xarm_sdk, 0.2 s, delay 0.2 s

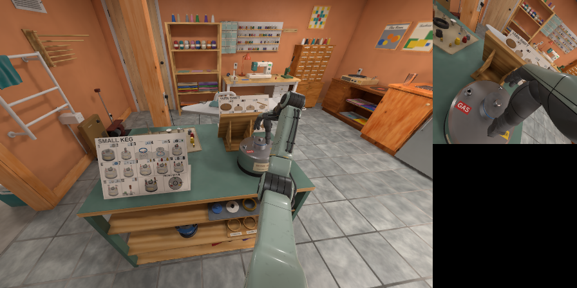R 659 514 223, 1 4 -100, 36 93 4, 115, tips 20 -12 148, 30 125 149, 8 123 150, -13 48 79. Base. Head 57 36. Camera 78 74 652, 44 68 -59, 84 -54 0
arm.set_servo_cartesian([658.9, 513.9, 223.1, 177.6, -0.2, 158.7])
arm.set_gripper_position(850)
arm.move_thumb(19.9, -12.1, 147.5)
arm.move_index(30.1, 124.9, 149.1)
arm.move_middle(8.1, 122.6, 149.5)
arm.move_ring(-13.4, 48.4, 79.4)
base.move(0.0, 0.0, 0.0)
head.move(57.0, 36.0)

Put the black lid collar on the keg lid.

arm.set_servo_cartesian([659.0, 514.1, 241.9, 177.6, -0.1, 158.7])
arm.set_gripper_position(743)
arm.move_thumb(19.6, -1.6, 148.3)
arm.move_index(30.5, 117.3, 149.9)
arm.move_middle(8.0, 115.2, 149.7)
arm.move_ring(-13.4, 48.2, 79.2)
head.move(56.9, 36.0)
